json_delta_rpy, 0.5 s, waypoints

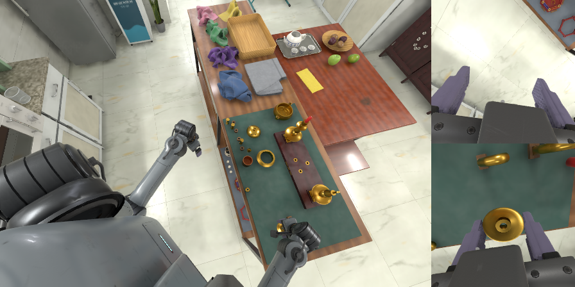R 362 -243 117, 0 0 -100, -51 -86 0, 56. L 317 337 164, 0 0 -100, 0 -100 0, 94. Base. Camera 199 40 977, 25 26 -93, 72 -70 0

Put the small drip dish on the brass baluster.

{"right": {"position": {"x": 155.2, "y": -27.3, "z": 119.1}, "grip": 0.49}, "left": {"position": {"x": 0.4, "y": 0.2, "z": 0.2}}, "base": {"forward": 0.1, "left": -0.1, "turn_left": 0.0}}
